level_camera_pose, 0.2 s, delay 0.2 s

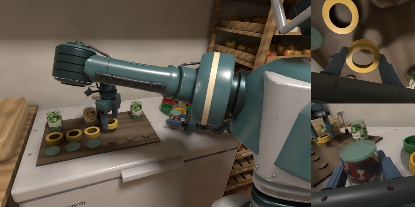R 96 457 755, -92 10 38, 38 0 92, 56. L -174 451 688, 0 100 0, 39 0 92, 59. Base. Camera 506, 2 45 89, 100 -5 0
R524614439408510538538500592056 L457613422500600500539500592059 B500500500

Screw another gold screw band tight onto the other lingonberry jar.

R524614439408510538538500592048 L475600426500600501523499597050
